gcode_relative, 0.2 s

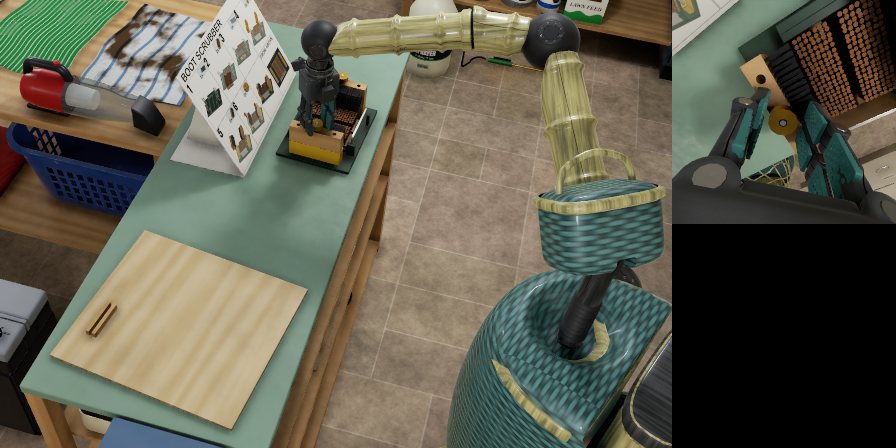R 835 -278 122, 0 0 -100, -40 -92 0, 40. Camera -99 867 1417, 40 -53 -75, -76 -65 5

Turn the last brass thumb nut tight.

G91 G1 X-0.3 Y-0.2 Z0.0 A-0.1 B0.0 C23.1 S40.3
